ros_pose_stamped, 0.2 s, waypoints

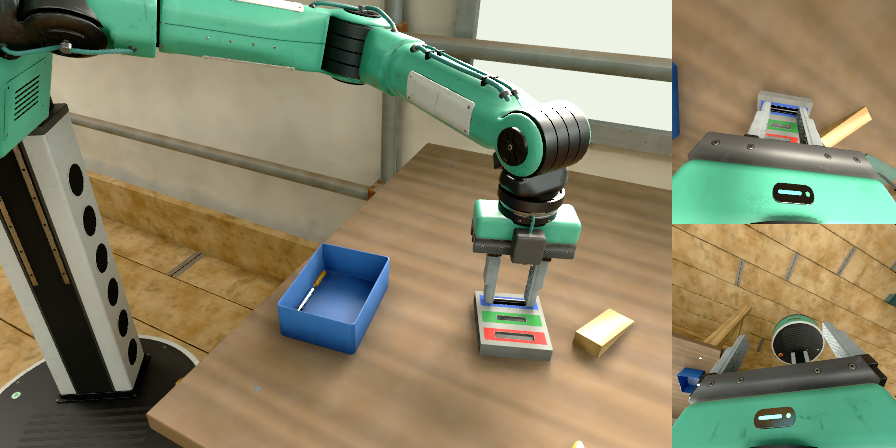R 646 40 1132, 0 0 -100, 0 -100 0, 110. L 339 801 883, 0 0 -100, 21 98 0, 39. Camera 832 563 1313, -84 4 -54, 6 100 -2
right_pose: {position: {x: 0.6462, y: 0.0396, z: 1.1323}, orientation: {x: 1.000, y: 0.000, z: -0.001, w: 0.001}}
right_gripper: {position: 0.1100}
left_pose: {position: {x: 0.3386, y: 0.8012, z: 0.8825}, orientation: {x: -0.107, y: -0.994, z: 0.002, w: 0.001}}
left_gripper: {position: 0.0388}

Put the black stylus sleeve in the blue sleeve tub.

right_pose: {position: {x: 0.6463, y: 0.0392, z: 1.1324}, orientation: {x: 1.000, y: 0.000, z: -0.001, w: 0.000}}
left_pose: {position: {x: 0.3392, y: 0.8006, z: 0.9018}, orientation: {x: -0.107, y: -0.994, z: 0.002, w: 0.004}}
left_gripper: {position: 0.0289}
